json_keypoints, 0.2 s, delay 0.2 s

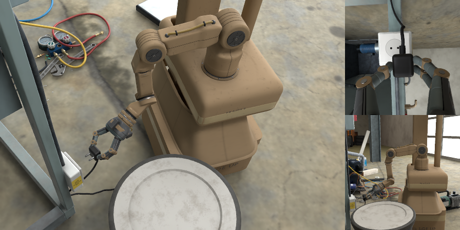R 132 -419 311, 38 -81 -45, 90 43 -1, 30, tips 0 -21 121, 10 23 123, -10 23 123. Camera 746 -470 1266, -56 27 -78, 33 94 9
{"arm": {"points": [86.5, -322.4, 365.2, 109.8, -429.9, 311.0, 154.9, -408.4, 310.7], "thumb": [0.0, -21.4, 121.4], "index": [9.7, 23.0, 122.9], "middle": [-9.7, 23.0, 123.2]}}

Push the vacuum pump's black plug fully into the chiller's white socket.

{"arm": {"points": [75.0, -347.4, 331.2, 105.9, -451.4, 277.0, 137.5, -436.0, 276.8], "thumb": [0.0, 2.1, 111.2], "index": [9.7, 3.2, 116.9], "middle": [-9.7, 3.2, 116.9]}}
